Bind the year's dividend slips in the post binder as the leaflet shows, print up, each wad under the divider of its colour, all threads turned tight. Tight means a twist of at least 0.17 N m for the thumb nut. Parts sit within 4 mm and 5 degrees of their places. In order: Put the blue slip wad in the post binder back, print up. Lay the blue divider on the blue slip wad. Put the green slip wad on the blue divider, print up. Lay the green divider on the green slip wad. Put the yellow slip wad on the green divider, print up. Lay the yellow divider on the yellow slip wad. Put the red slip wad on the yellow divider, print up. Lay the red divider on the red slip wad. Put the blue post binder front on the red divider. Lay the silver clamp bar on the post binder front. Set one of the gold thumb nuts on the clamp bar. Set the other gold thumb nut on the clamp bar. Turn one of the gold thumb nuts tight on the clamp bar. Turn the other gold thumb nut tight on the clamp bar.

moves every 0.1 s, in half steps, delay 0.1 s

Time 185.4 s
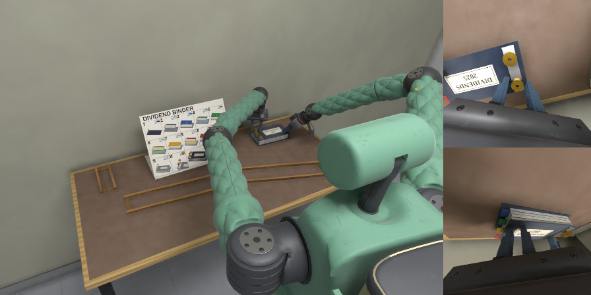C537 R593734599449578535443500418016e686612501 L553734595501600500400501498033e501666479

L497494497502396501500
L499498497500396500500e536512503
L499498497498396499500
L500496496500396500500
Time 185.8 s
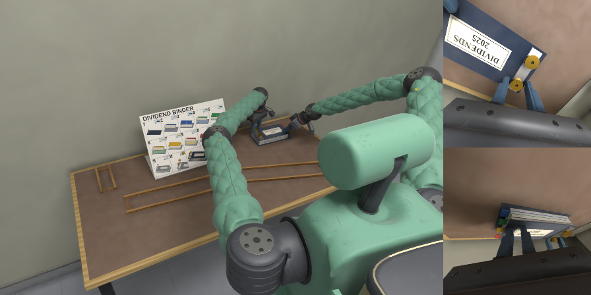C537 R593734599449578535443500418016e686612501 L553733596500600500431500428033e501666479

L498498495500396500500e533508506
L497496497500396500500
L499494497500394500500
L500498496500396500500
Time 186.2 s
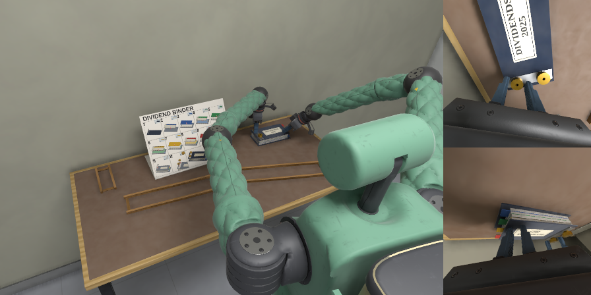C537 R593734599449578535443500418016e686613501 L553733596500600500502500400033e501666479

L499498497500394500500e539510506
L499496497500396500500
L499494497500398500500
L498498495500394500500e536508507
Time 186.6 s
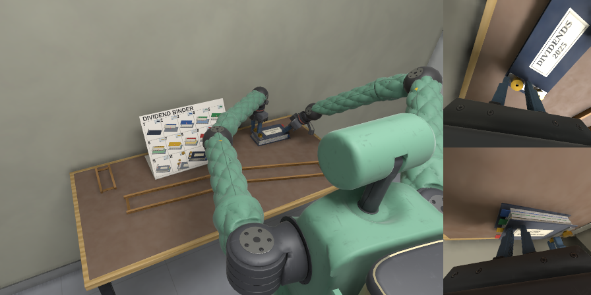C537 R593734599449578535443500418016e686612501 L553733596500600500573500432033e501667479

L498498495500396500500
L499494497500396500500
L499496497500396500500e536508503
L500498496500394500500
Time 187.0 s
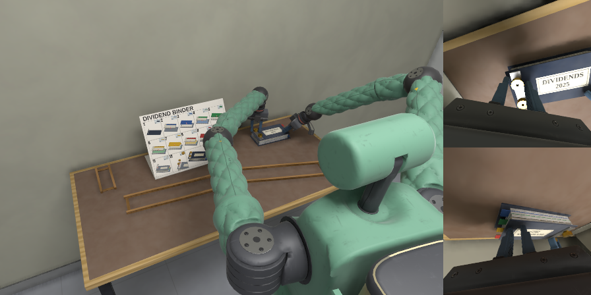C537 R593734599449578535443500418016e686612501 L553733596500600499600500503033e501667479

L499496497502394501500
L499496497500394500500
L500496496500394500500e532508501
L498498495500396500500
